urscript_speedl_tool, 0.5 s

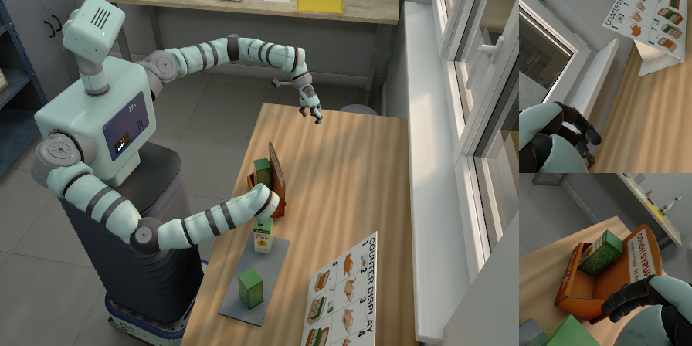R -9 998 803, 0 100 0, 17 0 99, 66, tips 13 0 105, 18 79 105, 4 78 106. L 148 901 1116, 6 99 -9, -59 10 80, 31, tips 12 -9 91, 13 -69 91, 5 -37 62. Base. Camera 1161, -1 71 70, 100 2 0

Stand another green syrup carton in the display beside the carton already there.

speedl(in_tool([0.000, -0.001, 0.079, 0.00, 0.00, 0.00]), a=5) # right
rq_move(44) # right
set_thumb([0.000, 0.000, 0.000]) # right
set_index([0.000, 0.000, 0.000]) # right
set_middle([0.000, 0.000, 0.000]) # right
speedl(in_tool([0.000, 0.000, 0.000, 0.00, 0.00, 0.00]), a=5) # left
rq_move(159) # left
set_thumb([0.000, 0.000, 0.000]) # left
set_index([0.000, 0.000, 0.000]) # left
set_middle([0.000, 0.000, 0.000]) # left
set_base([0.000, 0.000, 0.000])
